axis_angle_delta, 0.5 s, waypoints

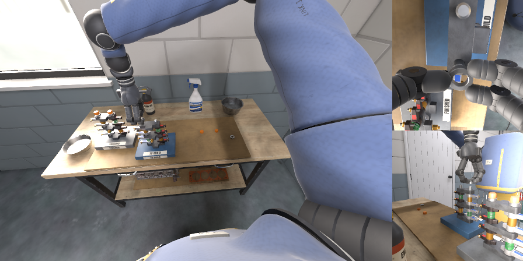R 676 111 240, 0 1 -100, -99 17 1, 16, tips 0 -19 157, 15 19 159, -15 20 159. Base. Head -15 45. Camera 135 -24 655, 67 -18 -72, -26 -97 0

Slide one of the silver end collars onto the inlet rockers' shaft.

position: 0.1 -0.1 -2.7; rotation: -0.92 0.31 -0.22 0.1; gripper: 0.1; thumb: 0.0 0.7 -0.3; index: 0.0 -0.7 -0.4; middle: 0.0 -0.8 -0.4
base: 0.0 0.0 0.0
